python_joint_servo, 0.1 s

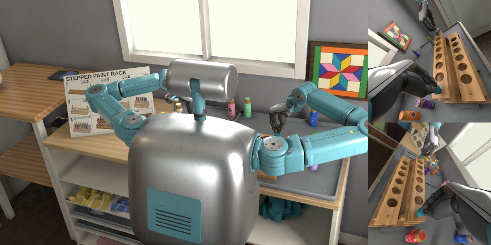R joints 113 64 -88 126 98 -59 2, 457 -172 176, 0 0 -100, 50 87 0, 0, tips 15 42 124, 24 50 125, 6 50 125. L joints 107 65 -83 126 95 -59 2, 458 170 166, 1 -1 -100, -49 87 -1, 0, tips 15 -42 124, 24 -50 125, 6 -51 124. Torso joints 177. Base. Camera -887 -479 1082, 75 40 -53, 41 -91 -10
right.servo_j([1.980, 1.123, -1.540, 2.195, 1.706, -1.027, 0.039])
right.gripper.move(0.000)
right.move_thumb(0.015, 0.042, 0.124)
right.move_index(0.024, 0.050, 0.125)
right.move_middle(0.006, 0.050, 0.125)
left.servo_j([1.864, 1.129, -1.445, 2.204, 1.659, -1.034, 0.031])
left.gripper.move(0.000)
left.move_thumb(0.015, -0.042, 0.124)
left.move_index(0.024, -0.050, 0.125)
left.move_middle(0.006, -0.051, 0.124)
torso.move(0.177)
base.move(0.000, 0.000, 0.000)

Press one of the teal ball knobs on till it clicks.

right.servo_j([1.980, 1.121, -1.540, 2.192, 1.707, -1.028, 0.038])
right.move_thumb(0.015, 0.045, 0.123)
right.move_index(0.024, 0.049, 0.124)
right.move_middle(0.006, 0.048, 0.124)
left.servo_j([1.851, 1.132, -1.456, 2.205, 1.648, -1.027, 0.027])
left.move_thumb(0.016, -0.048, 0.122)
left.move_index(0.023, -0.047, 0.124)
left.move_middle(0.006, -0.049, 0.123)
